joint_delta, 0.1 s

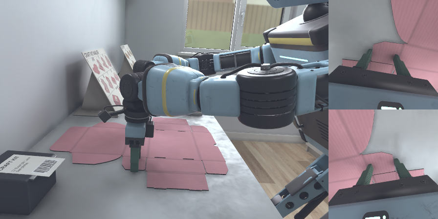R joints 103 25 -77 67 76 -88 40, 626 -184 14, 0 4 -100, 0 -100 -4, 60. L joints 108 22 -87 67 -97 83 -136, 622 147 14, 0 -4 -100, 0 -100 4, 61. Torso joints 367. Base. Camera 573 792 343, -3 -96 -27, -100 1 6

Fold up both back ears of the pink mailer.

R491521533518532514488499 L492526531519531481484499 B500500500
